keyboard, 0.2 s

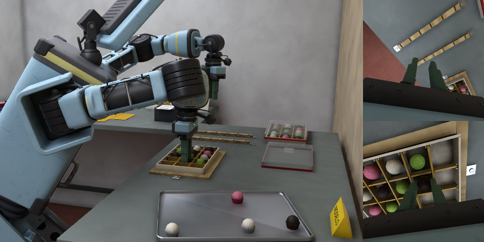R 19 422 1379, 0 100 0, -28 0 -96, 30. L 127 287 1769, 0 100 0, 48 0 -88, 25. Base. Camera 458, 0 22 98, 100 -1 0

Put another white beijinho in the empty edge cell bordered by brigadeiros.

R> r6
